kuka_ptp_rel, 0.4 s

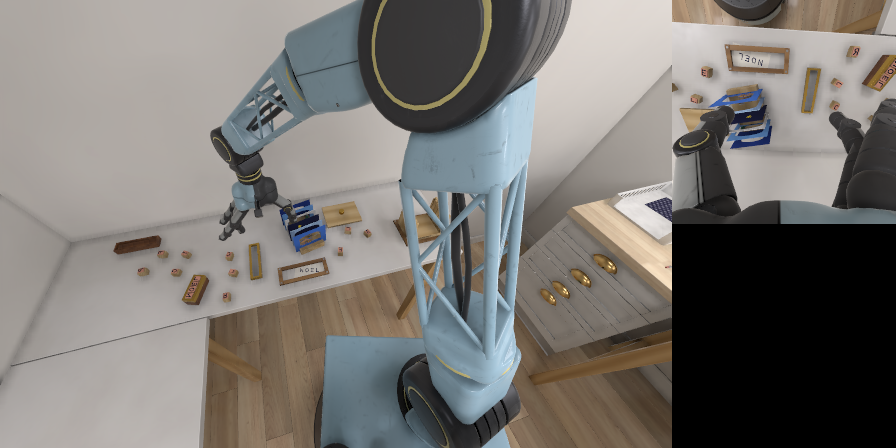R joints -30 21 19 108 -8 53 -54, 481 431 249, -1 0 -100, -29 96 0, 133, tips 0 -81 177, 30 122 159, 0 75 180, -30 122 159. Torso joints 559. Camera 16 205 825, 63 2 -78, 3 -100 0

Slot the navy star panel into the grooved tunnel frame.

PTP_REL {A1 8.06, A2 3.69, A3 -0.20, A4 -2.12, A5 -0.99, A6 -1.29, A7 -15.01}
GRIP(140.3)
SET_index({index_x 0.0, index_y 1.6, index_z -1.8})
SET_ring({ring_x 0.0, ring_y 1.6, ring_z -1.8})
